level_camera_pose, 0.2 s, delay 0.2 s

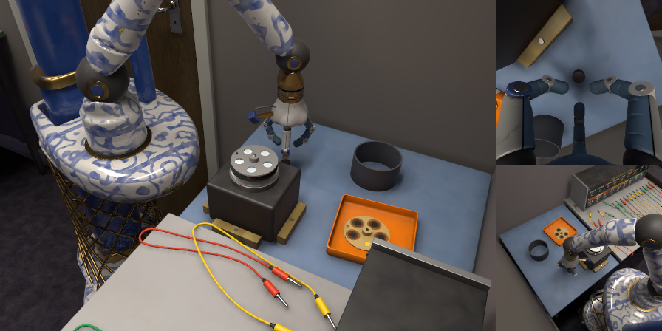R 87 691 864, 0 100 0, 16 0 99, 36, tips 0 -26 133, 23 13 132, -22 13 133. Base. Camera 1516, -1 65 76, 100 1 0
R522673466500600500516500599036t500500500i500500500m500500500 B500500500

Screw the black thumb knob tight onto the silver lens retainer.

R521678466500600500507501600036
